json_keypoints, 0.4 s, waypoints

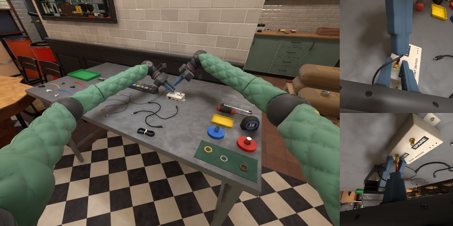R 951 227 88, -21 64 -74, -87 -46 -15, 0. L 948 242 47, -7 -82 -58, -100 8 0, 18. Camera 151 29 464, 77 23 -59, 28 -96 0
{"right": {"points": [976.7, 150.3, 176.4, 960.1, 231.7, 89.3, 942.7, 222.4, 86.2]}, "left": {"points": [956.0, 340.3, 116.2, 928.7, 244.0, 47.3, 967.0, 240.9, 47.2]}}

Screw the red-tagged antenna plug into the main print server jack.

{"right": {"points": [977.9, 149.8, 176.3, 961.3, 231.2, 89.1, 943.9, 221.9, 86.0]}, "left": {"points": [912.4, 334.1, 115.2, 927.6, 235.3, 46.0, 963.7, 248.3, 46.1]}}
